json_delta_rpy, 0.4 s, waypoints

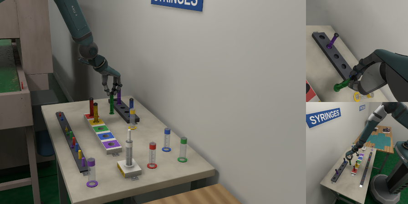R 632 -14 144, 0 0 -100, 100 -5 0, 10, tips 15 33 124, 24 58 125, 7 60 125. Base. Camera -145 -1120 597, 64 69 -34, 74 -67 3

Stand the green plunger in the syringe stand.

{"arm": {"position": {"x": -82.1, "y": -51.7, "z": -1.4}, "rotation": {"roll": -0.2, "pitch": 0.4, "yaw": -6.4}, "grip": 0.00, "thumb": {"thumb_x": 3.8, "thumb_y": 24.6, "thumb_z": -9.9}, "index": {"index_x": -2.7, "index_y": -13.3, "index_z": -5.1}, "middle": {"middle_x": -1.0, "middle_y": -11.2, "middle_z": -5.2}}}
